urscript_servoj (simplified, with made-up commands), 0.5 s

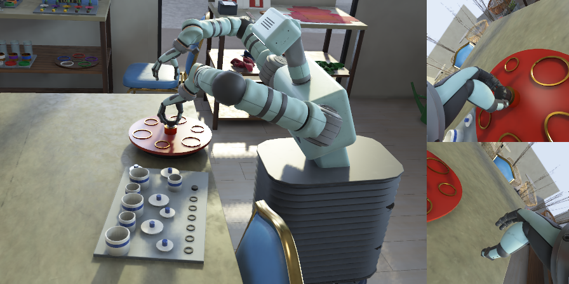R joints 127 106 -90 119 -113 74 -161, 558 -333 151, 0 0 -100, 100 9 0, 57, tips 13 4 105, 17 74 105, 3 74 105. L joints 135 37 -94 103 96 -80 111, 557 -73 89, 0 0 -100, -97 25 0, 24, tips 10 -21 104, 18 -57 105, 4 -56 105. Torso joints 66. Base. Camera 676 1303 765, -17 -86 -48, -99 16 7
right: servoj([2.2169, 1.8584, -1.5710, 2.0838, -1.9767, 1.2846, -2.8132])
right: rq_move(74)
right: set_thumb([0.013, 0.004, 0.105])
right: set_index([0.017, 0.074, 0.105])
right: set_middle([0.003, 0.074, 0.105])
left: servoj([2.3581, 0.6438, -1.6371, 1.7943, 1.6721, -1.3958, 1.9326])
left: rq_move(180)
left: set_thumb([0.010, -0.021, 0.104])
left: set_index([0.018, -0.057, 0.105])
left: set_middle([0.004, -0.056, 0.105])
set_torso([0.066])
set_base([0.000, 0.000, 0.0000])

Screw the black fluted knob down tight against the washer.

right: rq_move(73)
right: set_thumb([0.013, 0.004, 0.104])
left: servoj([2.2417, 0.7326, -1.5365, 1.8248, 1.6028, -1.2270, 1.5028])
left: rq_move(228)
left: set_thumb([0.014, -0.045, 0.096])
left: set_index([0.017, -0.038, 0.099])
left: set_middle([0.004, -0.048, 0.102])
set_base([0.000, 0.000, -0.0003])
